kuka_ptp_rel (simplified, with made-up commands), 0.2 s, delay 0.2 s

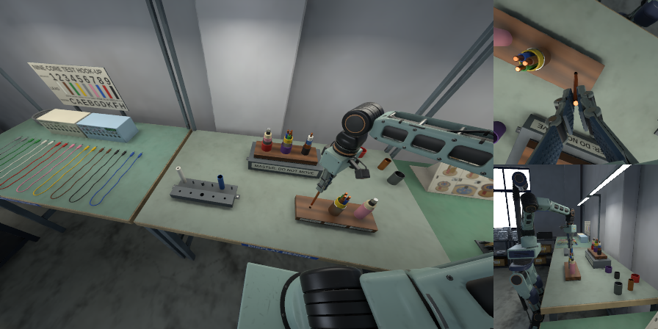R joints 78 60 99 125 -60 80 4, 387 -65 1052, 0 0 -100, -67 74 0, 8. Torso joints 418. Base. Head 10 48. Camera -2 149 1553, 66 12 -74, 17 -98 0

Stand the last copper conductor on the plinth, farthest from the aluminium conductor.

PTP_REL {A1 -0.22, A2 0.36, A3 -0.97, A4 0.50, A5 -0.92, A6 -0.73, A7 0.38}
GRIP(0.0)
